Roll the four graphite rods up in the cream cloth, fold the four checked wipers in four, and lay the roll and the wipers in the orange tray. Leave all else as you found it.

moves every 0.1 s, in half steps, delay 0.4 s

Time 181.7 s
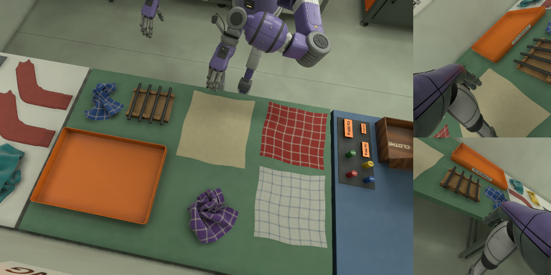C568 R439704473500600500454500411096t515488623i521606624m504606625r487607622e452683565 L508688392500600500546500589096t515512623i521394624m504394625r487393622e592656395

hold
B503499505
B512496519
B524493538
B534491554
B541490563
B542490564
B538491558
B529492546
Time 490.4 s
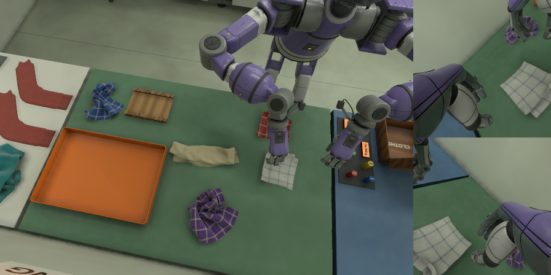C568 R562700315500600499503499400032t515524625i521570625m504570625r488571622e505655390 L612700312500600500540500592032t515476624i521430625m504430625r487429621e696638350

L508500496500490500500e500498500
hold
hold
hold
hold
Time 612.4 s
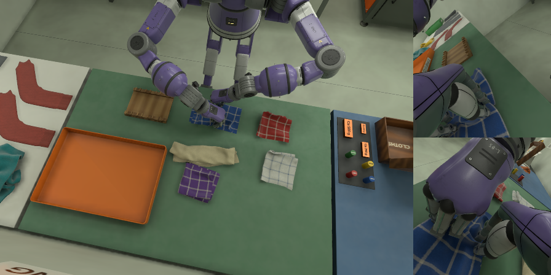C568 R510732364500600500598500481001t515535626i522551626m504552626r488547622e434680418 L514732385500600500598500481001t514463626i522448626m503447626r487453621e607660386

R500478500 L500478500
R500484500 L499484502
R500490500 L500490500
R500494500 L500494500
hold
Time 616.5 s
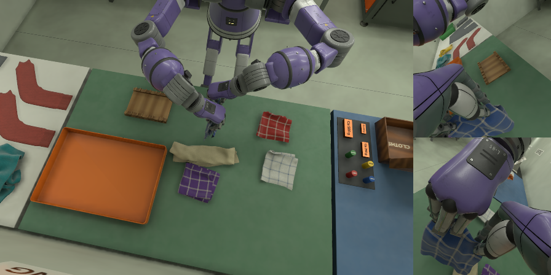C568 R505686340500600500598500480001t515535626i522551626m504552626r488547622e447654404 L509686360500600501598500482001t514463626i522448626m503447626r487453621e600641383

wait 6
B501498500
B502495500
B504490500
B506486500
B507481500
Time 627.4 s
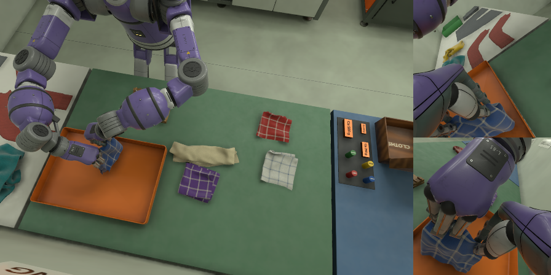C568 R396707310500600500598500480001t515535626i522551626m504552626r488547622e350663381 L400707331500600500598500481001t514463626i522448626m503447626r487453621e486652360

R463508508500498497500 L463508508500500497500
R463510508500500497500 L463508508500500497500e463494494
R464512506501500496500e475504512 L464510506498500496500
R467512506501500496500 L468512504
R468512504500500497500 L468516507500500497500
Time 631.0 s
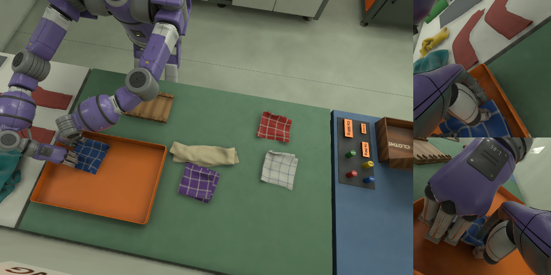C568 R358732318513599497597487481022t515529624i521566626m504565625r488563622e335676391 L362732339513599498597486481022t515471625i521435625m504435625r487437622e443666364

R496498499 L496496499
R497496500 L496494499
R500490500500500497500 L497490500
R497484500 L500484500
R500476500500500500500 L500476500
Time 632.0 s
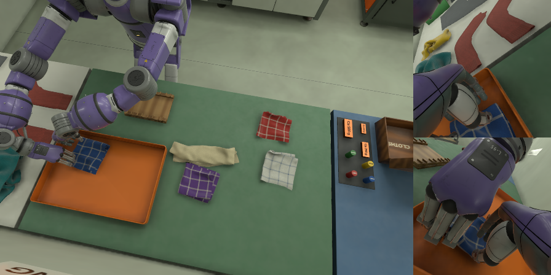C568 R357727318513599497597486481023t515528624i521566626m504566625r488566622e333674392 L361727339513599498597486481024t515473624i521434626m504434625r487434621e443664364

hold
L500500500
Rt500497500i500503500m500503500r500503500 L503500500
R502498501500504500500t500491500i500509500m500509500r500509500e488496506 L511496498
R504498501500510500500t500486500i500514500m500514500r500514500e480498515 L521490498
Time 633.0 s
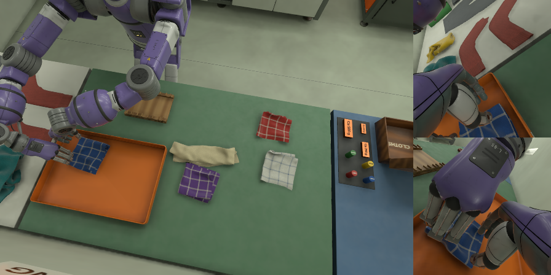C568 R358720318512599497596488473056t515512624i521582626m504583625r488583622e327672395 L366719338513599497597487481024t515473624i521434626m504434625r487434621e448660361

R511494505502532504500r500501500 L565474491502500504500
R511496505502532501500 L562482492502500504500
R512498504502532501500 L557486491
R512500504502534501500 L556490493500500503500
R512500504502534501500 L555492495502500504500e551496504
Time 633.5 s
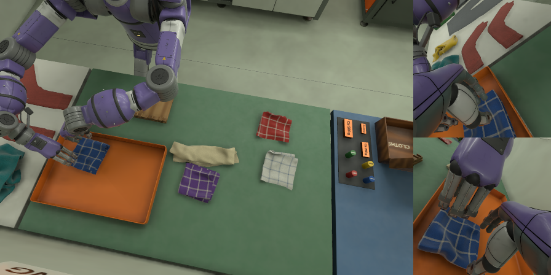C568 R360719319508600495586491450070t515504624i521589626m504589625r488589622e319672403 L381712336510600498598490481024t515473624i521434626m504434625r487434621e466657359

R511502505502534501500 L556494493502500504500
R512502504502532501500 L552494492502500504500
R512504504502532501500 L551494494
R512504504502532501500 L551494494500500503500
R514504505502534501500e497494500 L551494494500500503500
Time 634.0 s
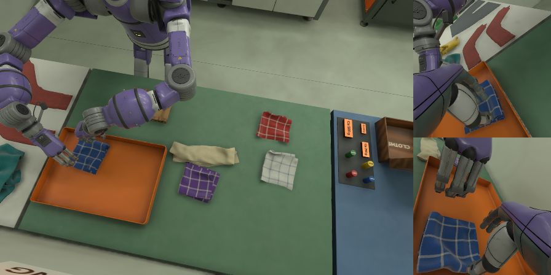C568 R363719321504600495565493424070t515504624i521589626m504589625r488590622e315671407 L397709334506600499598494481024t515473624i521434626m504434625r487434621e481656360

R514506505502534501500 L548496494502500504500
R512506504502534501500 L545494495502500504500
R512508504502532501500 L545496495500500503500e535498512
R514510505503534500500 L545498495500500503500e535496512
R514510505503534500500 L542498495
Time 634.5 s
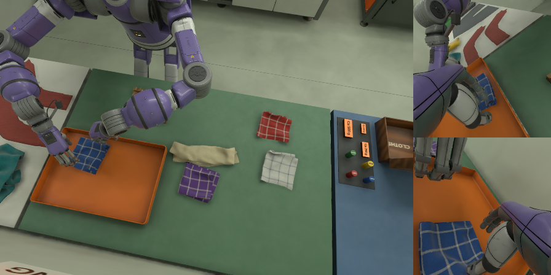C568 R366720322502600495543495410070t515504624i521589626m504589625r488590622e314670408 L408708333503600499598497481024t515473624i521434626m504434625r487434621e493657363

R512510504502534501500 L541500497
R513510502502532501500 L537498496
R517520504504536501500 L537500496502500501500
R517528504504536501500e525514481 L534500497
R512536504504526501500 L528500498500500500500
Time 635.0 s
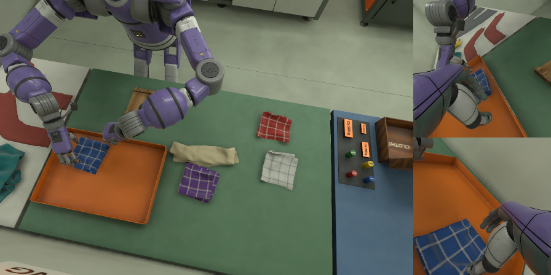C568 R369722323500600497511497401070t515504624i521589626m504589625r488590622e316673406 L420707331501600500598499481024t515473624i521434626m504434625r487434621e502657366

R508540503502516501500 L520500499
R503538502 L512500501
R500530500500502500500 L508500499
R500518500 L506500499
R502508501
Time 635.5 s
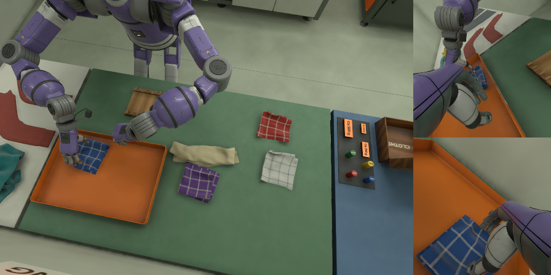C568 R373730324500600500488500401070t515504624i521589626m504589625r488590622e322678403 L427707331500600500598500481024t515473624i521434626m504434625r487434621e507657369

hold
hold
hold
hold
R500500500
R500502500
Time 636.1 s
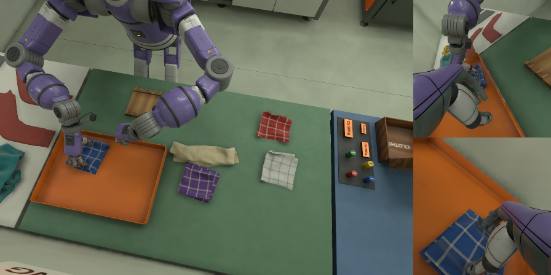C568 R373734324500600500488500401070t515504624i521589626m504589625r488590622e323680403 L428707331500600500598500481024t515473624i521434626m504434625r487434621e508657369

R500504500
R500504500
R500504500
hold
R500502500
R500504500
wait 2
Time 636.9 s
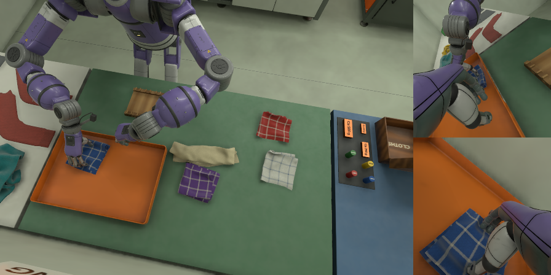C568 R373735324500600500488500401070t515504624i521589626m504589625r488590622e323680403 L428707331500600500598500481024t515473624i521434626m504434625r487434621e508657369

hold
R498504496
R494504491
R493502485
R491502484500498500500m499502501
R493504483i499502499
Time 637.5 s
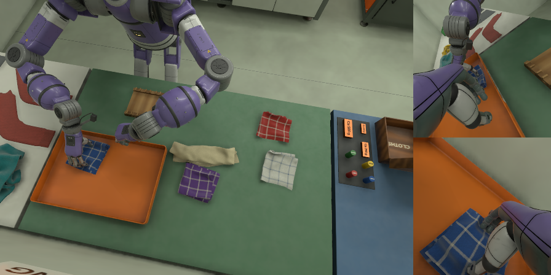C568 R373735323500600500488500401069t515504624i521589626m504589625r488590622e323680403 L428707331500600500598500481024t515473624i521434626m504434625r487434621e508657369

R490504483m500503501
R490502483
R490502483m500504501
R494502488
Ri501500501
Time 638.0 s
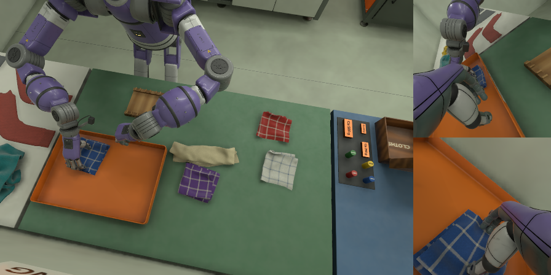C568 R371735319500600499489499401069t515504624i520589625m504588625r488590622e324680402 L428707331500600500598500481024t515473624i521434626m504434625r487434621e508657369

Ri501499501m500502500
hold
hold
hold
R502502501
R504502508
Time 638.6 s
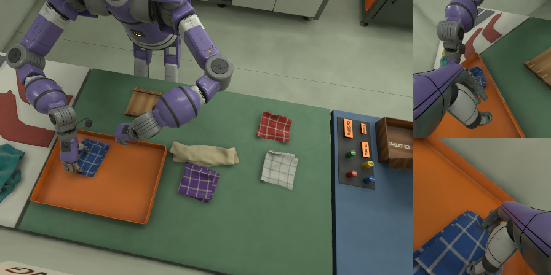C568 R370735318500600499488499401070t515504624i521589626m504590626r488590622e325680401 L428707331500600500598500481024t515473624i521434626m504434625r487434621e508657369

R506502512t499500500m500501499
R505502513
R507504515
R507504515i500499499m500499500
R507502515m500498500
R507502515
Rt501499500
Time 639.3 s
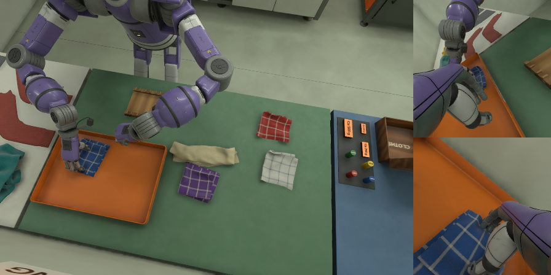C568 R371735320500600499488499401071t514505624i521590626m504591625r488590622e324681402 L428707331500600500598500481024t515473624i521434626m504434625r487434621e508657369

R502504504i499499501m500497501
hold
Rm500497501
R502504501503500500500t501498500i500499500
Rm500496500
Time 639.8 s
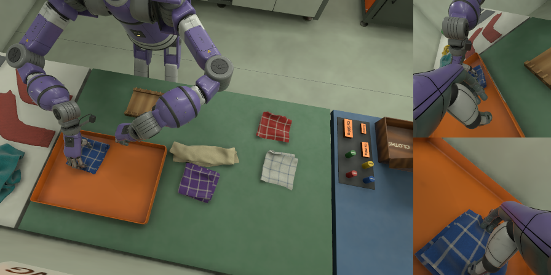C568 R372735323500600499488499401070t514505624i520589625m504591625r488590622e323681403 L428707331500600500598500481024t515473624i521434626m504434625r487434621e508657369

R500506503t501498500
R500508503t501500500
R500510503
Rt500501500
Ri501500500m501496500
R500510503
hold
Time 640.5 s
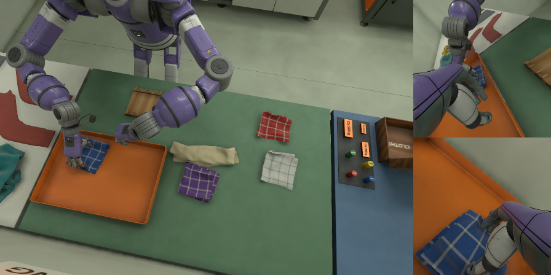C568 R372735322500600499489499401071t515504624i521589625m504590625r488590622e323681403 L428707331500600500598500481024t515473624i521434626m504434625r487434621e508657369

hold
Rm500496500
hold
Rm500495500
hold
Ri500501500
hold
R500512500t500502501
R498510496m500495501
R497510493
R494510491t499500500i500500501
R494510491t500504500i500497500m500499500r500494500
R492510490t500508500i500495500r500493500
R491510489m500501500
R491510489t500506500m500501500r500496500
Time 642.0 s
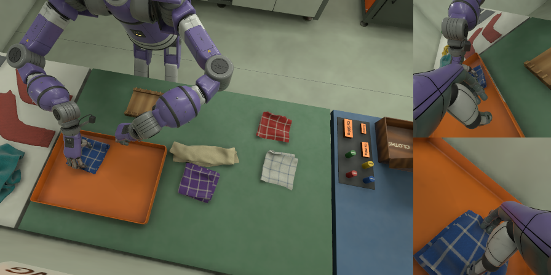C568 R372735321500600499489499401069t515503625i521589625m504586625r488590622e324681403 L428707331500600500598500481024t515473624i521434626m504434625r487434621e508657369

R491510491i499499500m500500501r500496500
R492510494t500503500r500496500
Rm500499501
Ri500501500r500498500
hold
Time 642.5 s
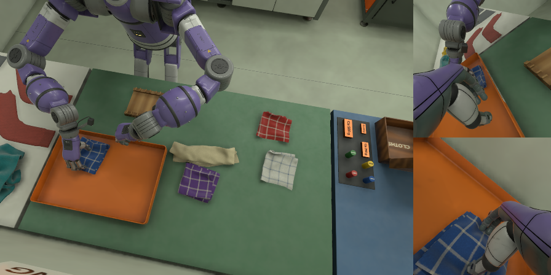C568 R371735319500600500489500401062t515506625i521582625m504584625r488582622e325681402 L428707331500600500598500481024t515473624i521434626m504434625r487434621e508657369

Ri500501500
R498508503r500499500
R499508509
R500508510
R502508514t499501500
R504508515
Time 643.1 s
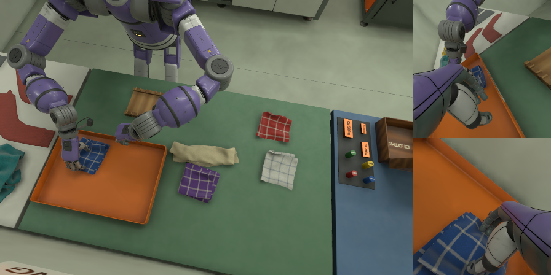C568 R371735319500600500489500401061t516507625i521582625m504583625r488578622e325681402 L428707331500600500598500481024t515473624i521434626m504434625r487434621e508657369

R504508515t500499500r500499500
R504508512
hold
hold
hold
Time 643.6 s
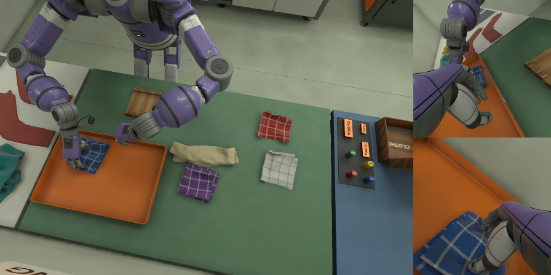C568 R371735321500600499488499401060t515510625i521583625m504586626r488577622e324681403 L428707331500600500598500481024t515473624i521434626m504434625r487434621e508657369

R500496503
R500484503
R500466500
R500452500t500498500i500504500m500503500r500510500
R500446500501502498500t500495500i500507500m500507500r500511500
R498448499t500496500r500511500
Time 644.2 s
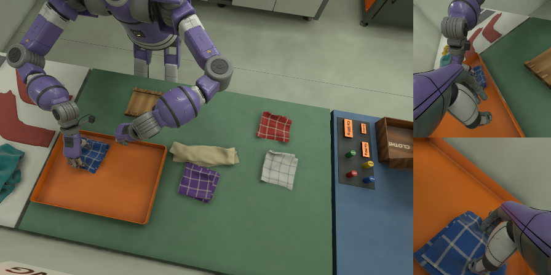C568 R372734322500600500488500401059t515509625i521582625m504583626r488577622e323681403 L428707331500600500598500481024t515473624i521434626m504434625r487434621e508658369

R498458499
R500468497502500501500
R500484500
hold
R500500500
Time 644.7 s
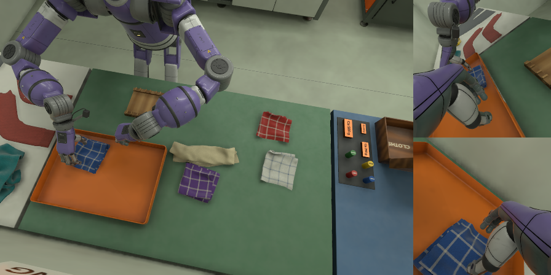C568 R371721322501600501488501401069t515505625i521589625m504590626r488589622e322676402 L428707331500600500598500481024t515473624i521434626m504434625r487434621e508657369

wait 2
B500503500
B500507500
B500512500
L503500500 B500517500
B499522500
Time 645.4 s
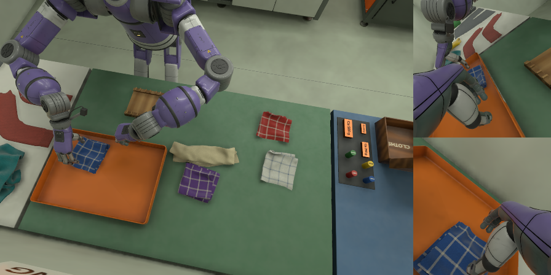C568 R372719322500600501488501401070t515505625i521589625m504590626r488590622e322675401 L428707331500600500598500481024t515473624i521434626m504434625r487434621e508657369

B499526500
B499530500
B500533500
B500535500
B500537500
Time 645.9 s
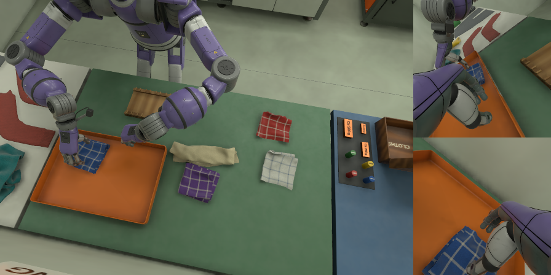C568 R379720321500600501488501401070t515505625i521589625m504590626r488590622e332675400 L436707330500600500598500481024t515473624i521434626m504434625r487434621e518657368

B499538500
B499539499
B499539499
B499538500
B500536500
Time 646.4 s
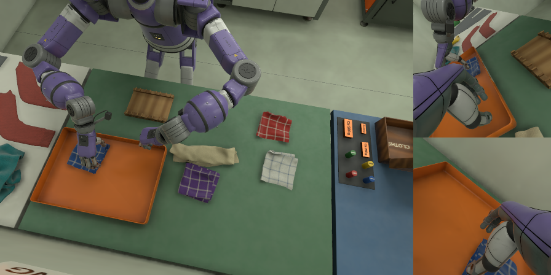C568 R399720317500600501488501401070t515505625i521589625m504590626r488590622e350675396 L456707326500600500598500481024t515473624i521434626m504434625r487434621e536657365

B500533500
B500530500
B499527500
B499523500
B499518500
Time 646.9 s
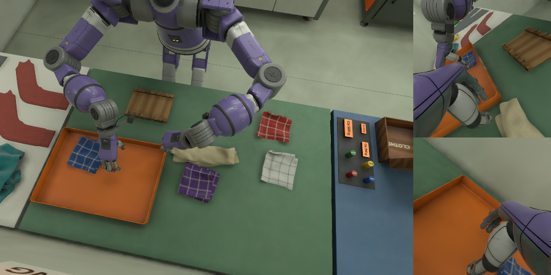C568 R418719314500600501487501401070t515505625i521589625m504590626r488590622e369675393 L475707323500600500598500481024t515473624i521434626m504434625r487434621e555657361

B500514500
B500509500
hold
hold
hold
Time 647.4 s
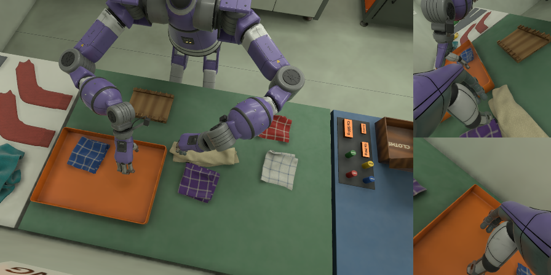C568 R429719312500600501487501401070t515505625i521589625m504590626r488590622e380675391 L486707321500600500598500481024t515473624i521434626m504434625r487434621e566657359

hold
hold
R505496496t500502500i500497500m500497500r500498499 L506500492500494500500t500503500i500497499m500497500r500497500
R509494494500498500500t500507500i500491500m500492500r500493499 L510500482500488500500t500508500i500491499m500491500r500492500
R515490489t500511500i500488500m500488500r500489500 L515500471500482500500t500510500i500490500m500490500r500490500
